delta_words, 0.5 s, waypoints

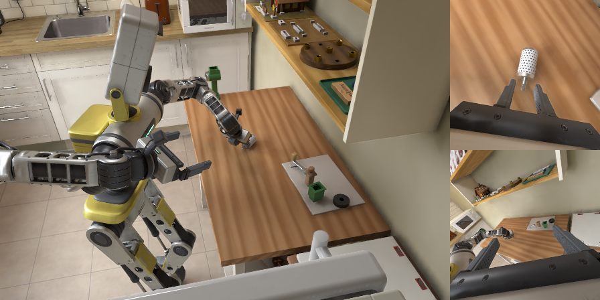R -97 562 719, 66 30 69, 67 20 -72, 110. L 56 984 1299, 28 84 46, 85 0 -53, 38. Base. Camera 1854, -1 62 79, 100 2 0

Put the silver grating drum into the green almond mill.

L right 3 down 29 away 8 tipaway 1 tipleft 1
